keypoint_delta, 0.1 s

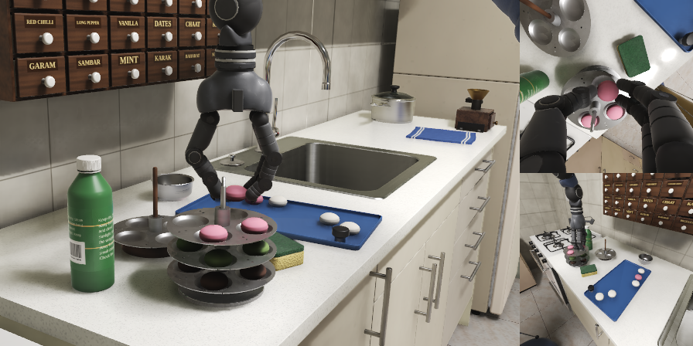R -31 253 884, 1 100 0, 99 -2 14, 30, tips 0 -26 176, 15 26 178, -15 27 179. Camera 1307, 1 25 97, 100 -4 0

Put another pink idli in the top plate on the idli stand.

R495516495514499500484500496t500509497i500493498m500492498
